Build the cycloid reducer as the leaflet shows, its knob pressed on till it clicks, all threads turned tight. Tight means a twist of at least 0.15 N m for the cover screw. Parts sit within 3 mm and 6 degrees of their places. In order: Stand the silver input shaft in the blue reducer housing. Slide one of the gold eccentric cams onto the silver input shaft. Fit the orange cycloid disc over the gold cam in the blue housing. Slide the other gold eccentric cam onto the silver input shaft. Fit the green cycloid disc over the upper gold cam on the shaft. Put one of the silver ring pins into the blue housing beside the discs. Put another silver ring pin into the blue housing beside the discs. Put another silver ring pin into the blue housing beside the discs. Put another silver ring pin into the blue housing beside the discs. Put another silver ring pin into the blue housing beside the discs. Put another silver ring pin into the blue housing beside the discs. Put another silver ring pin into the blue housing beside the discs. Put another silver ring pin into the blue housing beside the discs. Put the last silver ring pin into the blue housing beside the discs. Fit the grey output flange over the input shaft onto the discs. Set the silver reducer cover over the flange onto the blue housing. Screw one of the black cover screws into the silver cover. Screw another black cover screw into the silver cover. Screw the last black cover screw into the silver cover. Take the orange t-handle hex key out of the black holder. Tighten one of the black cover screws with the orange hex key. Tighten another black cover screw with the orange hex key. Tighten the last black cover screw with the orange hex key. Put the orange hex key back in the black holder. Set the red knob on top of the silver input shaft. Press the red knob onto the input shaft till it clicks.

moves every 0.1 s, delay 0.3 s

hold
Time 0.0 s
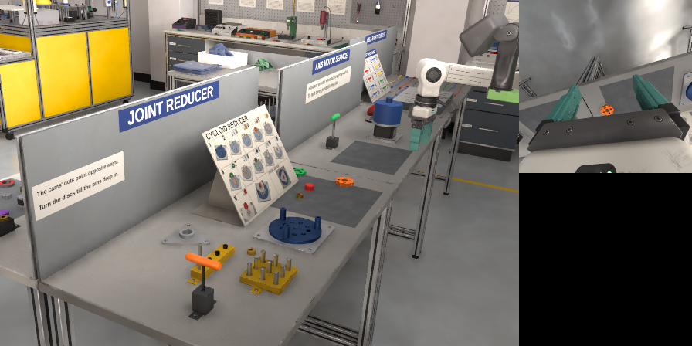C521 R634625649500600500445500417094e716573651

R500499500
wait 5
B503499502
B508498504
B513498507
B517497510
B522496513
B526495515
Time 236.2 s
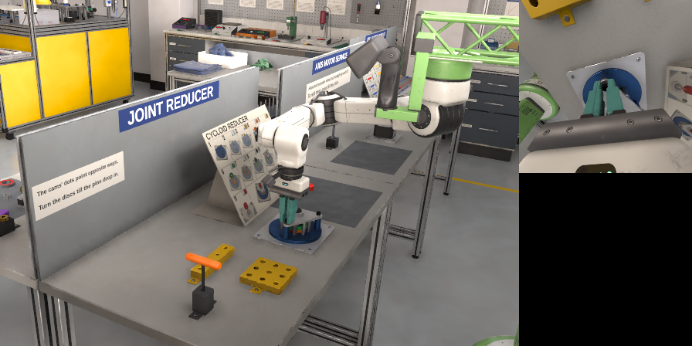C521 R528660576500600500421500561011e559599653

R500500501500563500500
R500500501500563499500
R500500501500562499500e505520496
R500500501500562500500
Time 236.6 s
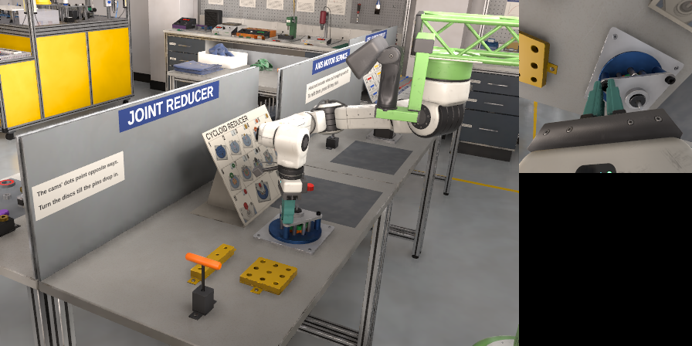C521 R528660576500600500498500600011e561606652

R500500501501563500500
R500500501501563500500
R500500501500563500500e506523492
R500500501500559500510
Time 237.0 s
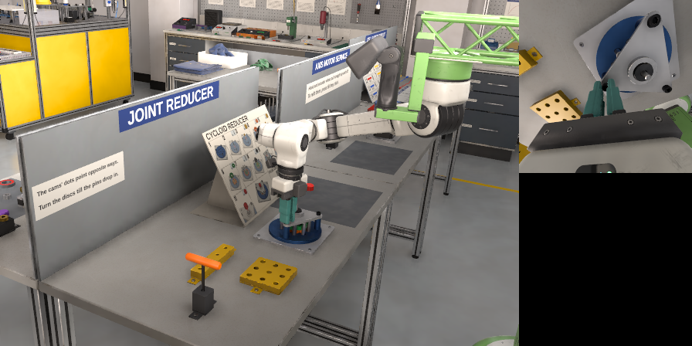C521 R528660576500600500577500564011e562614651

R500500501500538500506
R500500501501515500500
hold
hold
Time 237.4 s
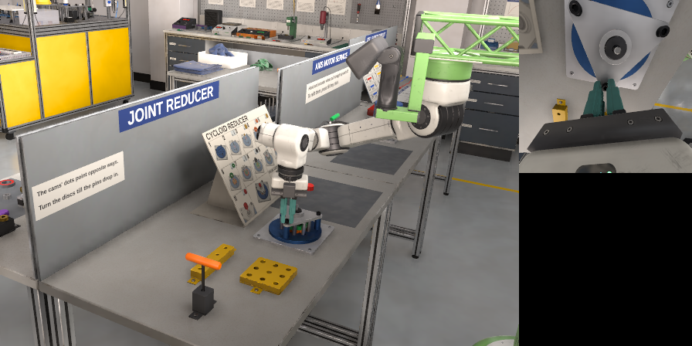C521 R528660576500600500599500485011e565623648

hold
R500500499500495500500
R500500499500475500500
R501499500500453500500
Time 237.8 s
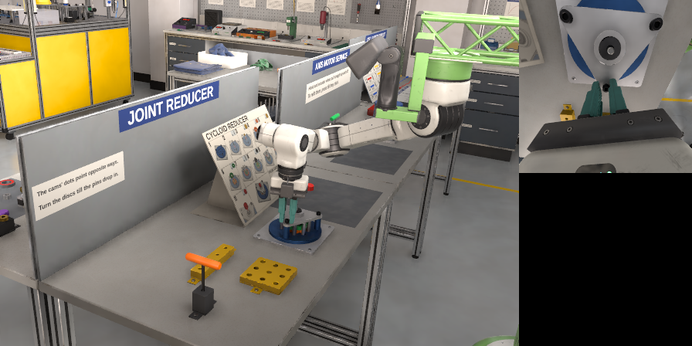C521 R528661577500600500598500479017e565624647

R501499500500441500500
R500500500500438500500e496481507
R500500500500437499500
R500499500500437499500
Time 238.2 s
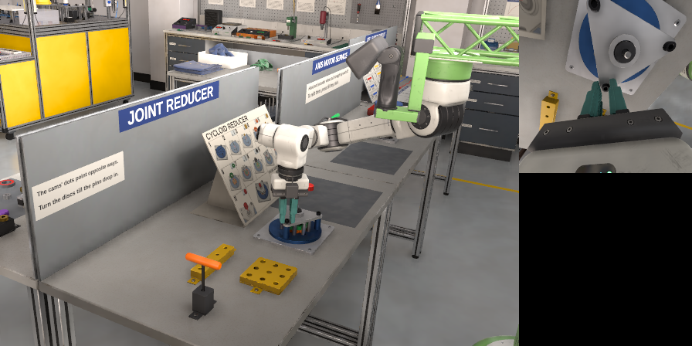C521 R528661577500600500597500524017e564620649

R500499500500438500500
R500499500499438500500e497484504
R500500500499437500500
R500500500500437500500
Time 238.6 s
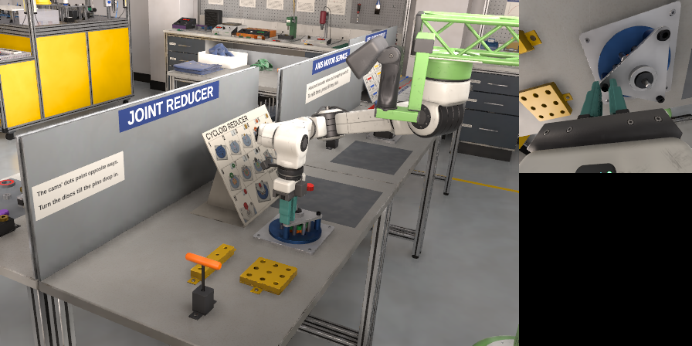C521 R528661577500600501542499591017e561611651

R500499500500438500500
R500499500500438500500e497486501
R500500500500438500500
R500500500500437500500
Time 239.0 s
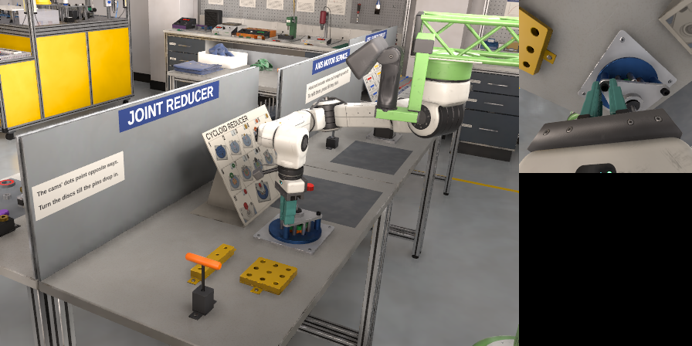C521 R528661577500600500456500590017e560604653

R500500500500437500500
R501499500500438500500e498489500
R501499500500438500500
R500500500500438499500
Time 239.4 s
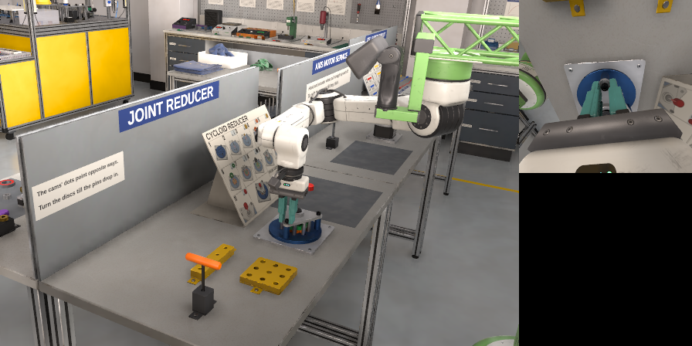C521 R528661577500600500403500522017e558598653

R500500500500437499500
R500499499500437500500e498492499
R500499500500438500500
R500500500500438500500
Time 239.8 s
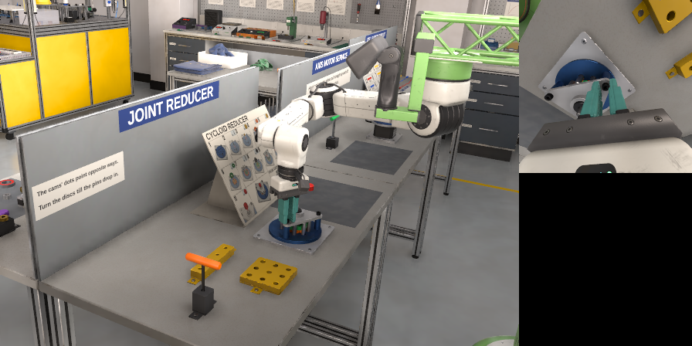C521 R528661577500600500421500439017e557592653

R500500500500438500500
R500500500500437500500
R500499500500437500500e499495499
R500499500500441500483
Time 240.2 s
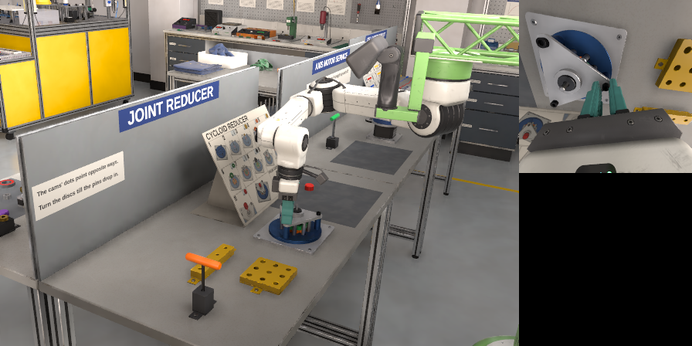C521 R528661576500600500498500400017e556588653

R500499500500461500500
R500500500500482500500
hold
R500500501500499500500
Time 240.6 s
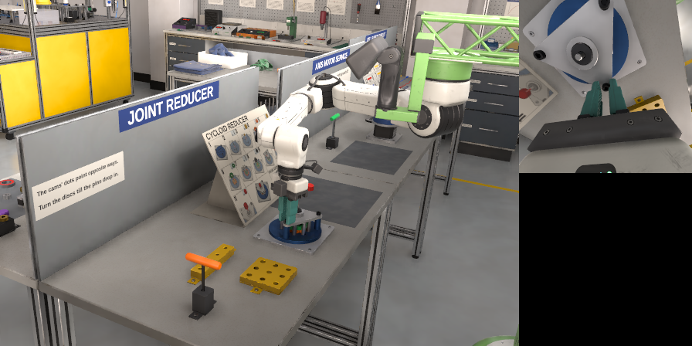C521 R528660576500600500574500432017e556585653

hold
hold
hold
hold
R500500501500525500500
